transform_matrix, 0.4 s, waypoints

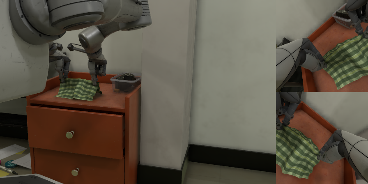R 696 211 467, 0 3 -100, 94 33 1, 0, tips 17 43 135, 19 56 136, 7 49 67, -12 47 60. L 660 367 466, 1 -3 -100, -99 -15 -1, 0, tips 17 -42 135, 18 -56 136, 7 -49 67, -11 -47 60. Camera -393 -686 789, 82 51 -25, 53 -85 2
right matrix: -0.334 0.942 -0.002 0.696 0.942 0.334 0.028 0.211 0.028 0.008 -1.000 0.467; gripper: 0.000; thumb: 0.017 0.043 0.135; index: 0.019 0.056 0.136; middle: 0.007 0.049 0.067; ring: -0.012 0.047 0.060
left matrix: 0.151 -0.988 0.013 0.660 -0.988 -0.152 -0.029 0.367 0.030 -0.009 -0.999 0.466; gripper: 0.000; thumb: 0.017 -0.042 0.135; index: 0.018 -0.056 0.136; middle: 0.007 -0.049 0.067; ring: -0.011 -0.047 0.060

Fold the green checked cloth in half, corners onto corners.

right matrix: -0.351 0.936 0.037 0.708 0.936 0.350 0.038 0.221 0.023 0.048 -0.999 0.516; thumb: 0.023 0.085 0.112; index: 0.027 0.014 0.110; middle: 0.007 0.049 0.068; ring: -0.011 0.046 0.060
left matrix: 0.166 -0.985 0.048 0.669 -0.986 -0.167 -0.022 0.376 0.030 -0.044 -0.999 0.515; thumb: 0.023 -0.083 0.112; index: 0.027 -0.015 0.110; middle: 0.007 -0.049 0.068; ring: -0.011 -0.046 0.060
